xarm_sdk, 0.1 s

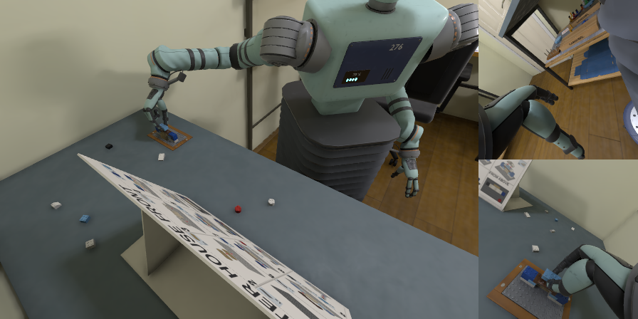R 22 -611 855, 20 18 -96, 67 -74 1, 4, tips 13 27 104, 13 50 106, 5 37 53. L 174 250 571, -1 0 -100, -100 0 1, 81, tips 13 10 103, 18 -89 104, 3 -90 105. Base. Camera 692 -418 1286, -73 6 -68, 12 99 -4
right.set_servo_cartesian([22.5, -610.9, 854.7, 179.6, -15.6, 42.5])
right.set_gripper_position(40)
right.move_thumb(12.6, 27.4, 104.4)
right.move_index(13.0, 50.3, 105.6)
right.move_middle(5.5, 37.2, 53.3)
left.set_servo_cartesian([173.6, 250.4, 570.6, 179.7, 0.1, -90.0])
left.set_gripper_position(850)
left.move_thumb(12.7, 10.3, 103.3)
left.move_index(17.8, -89.0, 104.3)
left.move_middle(3.5, -89.5, 105.3)
base.move(0.0, 0.0, 0.0)

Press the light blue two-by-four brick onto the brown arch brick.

right.set_servo_cartesian([21.7, -608.1, 846.1, 179.9, -16.1, 42.9])
right.set_gripper_position(0)
right.move_thumb(13.6, 42.3, 99.8)
right.move_index(15.1, 35.6, 100.4)
right.move_middle(5.4, 37.2, 53.1)
left.set_servo_cartesian([173.8, 250.1, 570.7, 179.6, 0.1, -90.0])
